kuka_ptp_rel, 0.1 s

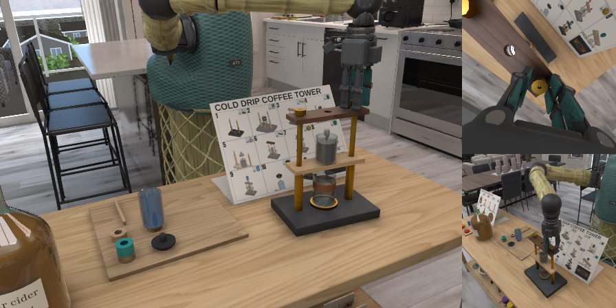R joints 109 28 72 78 108 85 -149, 877 -115 304, 0 0 -100, -27 96 0, 35. Torso joints 589. Camera 1494 -894 571, -77 51 -38, 57 82 -5

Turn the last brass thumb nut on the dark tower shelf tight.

PTP_REL {A1 0.05, A2 0.14, A3 0.03, A4 0.05, A5 0.04, A6 0.01, A7 -0.23}
GRIP(16.5)
